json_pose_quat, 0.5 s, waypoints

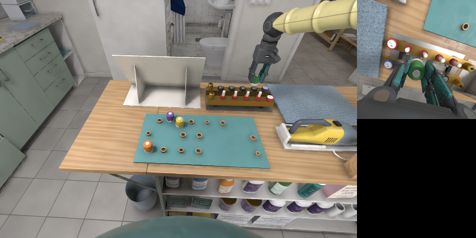R 836 -405 167, -1 0 -100, 9 100 0, 34. Base. Camera 131 -4 622, 70 -3 -72, -4 -100 0
{"arm": {"position": [0.836, -0.405, 0.167], "rotation": [0.004, -0.043, -0.999, -0.002], "gripper": 0.034}, "base": [0.000, 0.000, 0.000]}

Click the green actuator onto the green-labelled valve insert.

{"arm": {"position": [0.885, -0.445, 0.155], "rotation": [0.000, -0.040, -0.999, 0.002], "gripper": 0.024}, "base": [0.001, 0.000, 0.000]}
